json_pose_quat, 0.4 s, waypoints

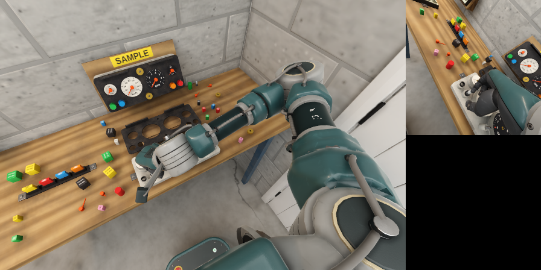R 385 8 71, 1 0 -100, 83 56 0, 11, tips 15 28 125, 15 65 125, 7 44 75, -10 40 66, -21 39 59. Base. Camera 118 -34 599, 52 -24 -82, -43 -90 0
{"arm": {"position": [0.385, 0.008, 0.071], "rotation": [0.004, 0.471, 0.882, 0.000], "gripper": 0.011, "thumb": [0.015, 0.028, 0.125], "index": [0.015, 0.065, 0.125], "middle": [0.007, 0.044, 0.075], "ring": [-0.010, 0.040, 0.066], "little": [-0.021, 0.039, 0.059]}, "base": [0.000, 0.000, 0.000]}

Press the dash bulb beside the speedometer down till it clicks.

{"arm": {"position": [0.382, 0.003, 0.054], "rotation": [0.003, 0.471, 0.882, -0.002], "index": [0.015, 0.065, 0.126], "middle": [0.007, 0.044, 0.074]}}
